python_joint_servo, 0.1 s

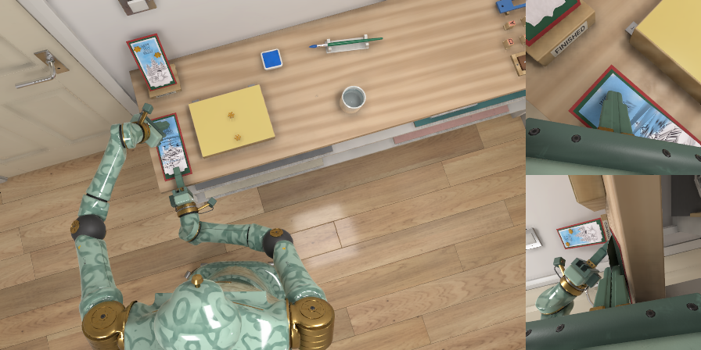R joints 48 -7 -96 67 -27 -81 -142, 512 153 16, 96 27 -7, -7 -2 -100, 0. L joints 61 27 -49 61 -134 71 -47, 669 195 18, 39 -40 -83, -71 -70 0, 0. Torso joints 306. Base. Camera 251 -137 1471, 16 0 -99, -2 -100 -1
right.servo_j([0.839, -0.130, -1.668, 1.175, -0.465, -1.408, -2.484])
right.gripper.move(0.000)
left.servo_j([1.063, 0.471, -0.852, 1.073, -2.331, 1.239, -0.822])
left.gripper.move(0.000)
torso.move(0.306)
base.move(0.000, 0.000, 0.000)

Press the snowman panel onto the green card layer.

right.servo_j([0.843, -0.126, -1.663, 1.193, -0.456, -1.412, -2.497])
right.gripper.move(0.013)
left.servo_j([1.063, 0.465, -0.853, 1.058, -2.331, 1.234, -0.827])
